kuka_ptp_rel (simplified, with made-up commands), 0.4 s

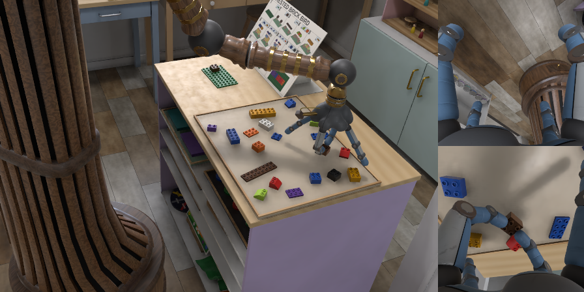R joints 12 29 69 77 -26 -88 -71, 405 -728 834, 0 -1 -100, 99 -12 0, 25, tips 0 -22 163, 135 0 166, 0 23 163, -139 0 164. L joints -32 24 105 68 -26 -64 85, 429 492 641, 0 0 -100, 85 -53 0, 195, tips 0 110 179, 110 0 179, 0 -110 179, -110 0 179. Torso joints 572. Base. Camera -848 -930 1787, 71 33 -62, 46 -89 5

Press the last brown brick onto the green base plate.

R: PTP_REL {A1 -16.67, A2 -5.54, A3 2.46, A4 8.74, A5 4.71, A6 -5.21, A7 2.84}
R: GRIP(9.8)
R: SET_thumb({thumb_x 0.0, thumb_y 2.1, thumb_z -1.1})
R: SET_index({index_x -2.8, index_y 0.0, index_z 2.1})
R: SET_middle({middle_x 0.0, middle_y -3.1, middle_z -1.8})
R: SET_ring({ring_x 1.3, ring_y 0.0, ring_z 0.9})
L: PTP_REL {A1 -0.36, A2 0.06, A3 0.26, A4 0.39, A5 0.01, A6 -0.23, A7 -0.03}
SET_torso({t1 -1.5})
